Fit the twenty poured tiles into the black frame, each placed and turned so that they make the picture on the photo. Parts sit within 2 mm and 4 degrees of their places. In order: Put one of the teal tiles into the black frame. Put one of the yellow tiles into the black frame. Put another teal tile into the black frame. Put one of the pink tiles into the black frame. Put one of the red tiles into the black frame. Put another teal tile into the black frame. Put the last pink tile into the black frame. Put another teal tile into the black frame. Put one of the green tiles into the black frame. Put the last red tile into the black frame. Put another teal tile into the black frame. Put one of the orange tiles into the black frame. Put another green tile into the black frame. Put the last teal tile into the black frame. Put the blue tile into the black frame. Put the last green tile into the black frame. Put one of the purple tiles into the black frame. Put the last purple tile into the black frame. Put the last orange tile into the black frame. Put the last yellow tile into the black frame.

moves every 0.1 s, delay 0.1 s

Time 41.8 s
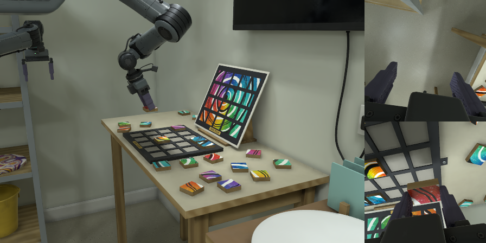C516 R468591601537591517458500591049e496507535 L344565627500600500591500543094e318531546

hold
R500505500e499506500 L500505500e500505500
R500513500e499514500 L500513500e500513500
R500520499e501518501 L500520499e500520500
R500524499e504517504 L500524500e501522499
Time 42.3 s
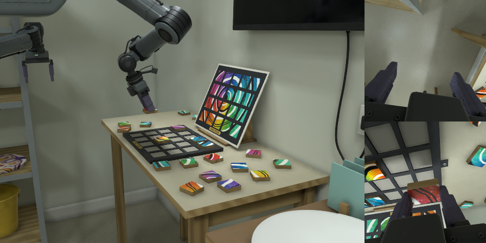C516 R468594601537591517458500591049e496509535 L344568627500600500591500543094e318533546

R501526500e505515506 L500527500e502522498
R501524500e503517503 L500524500e501521499
R500520500e500521500 L500520500e500520500
R499515500e495527495 L500514500e499519502
R500507500e493522493 L500507500e498513502
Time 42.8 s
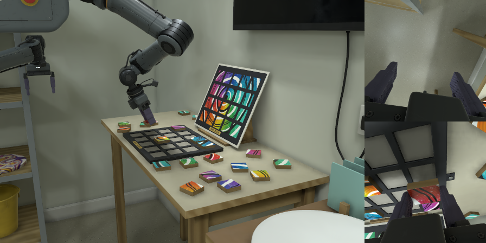C516 R468607601537591517458500591049e498519537 L344581627500600500591500543094e319545545

Re496509496
hold
hold
R499501500 L500501500
hold
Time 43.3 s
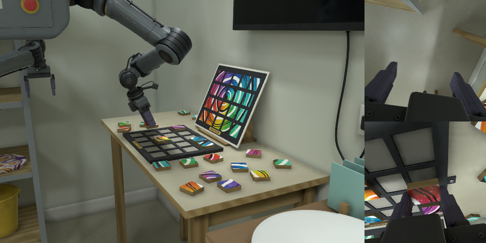C516 R468609601537591517458500591049e496525535 L344583627500600500591500543094e318549546

R500505500
R500512500
R500513500
R500512500
R500510500
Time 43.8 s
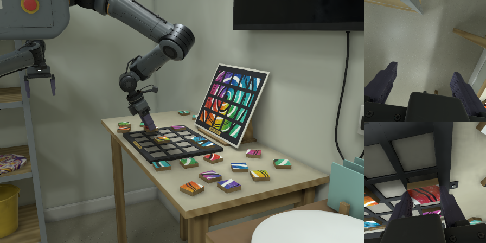C516 R468614601537591517458500591049e500520541 L344583627500600500591500543094e318549546

R500507500
hold
R500501500
hold
hold
R500500500
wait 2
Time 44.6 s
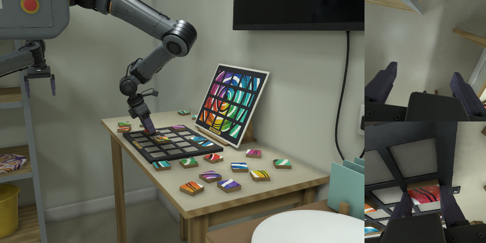C516 R468616601537591518458500591049e501519543 L344583627500600500591500543094e318549546

hold
R500500500500500500510
R500500500500500500505
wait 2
R500498500
R499490500
R501482501
